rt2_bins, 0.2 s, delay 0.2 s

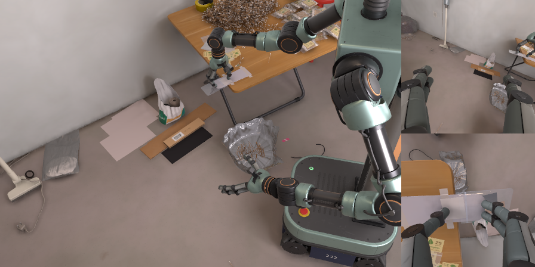R 610 -292 563, 1 0 -100, 70 72 1, 59, tips 0 -44 146, 12 32 147, -12 33 147. L 400 253 637, 84 -39 -38, -34 -92 18, 126, tips 0 75 145, 12 -74 147, -12 -74 147. Camera 146 1086 1853, 27 -61 -75, -95 -29 -10

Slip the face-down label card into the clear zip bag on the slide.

0 128 128 127 128 127 128 135 128 128 128 128 128 128 128 128 128 128 128 128 128 128 128 0 128 128 128 128 128 128 128 128 128
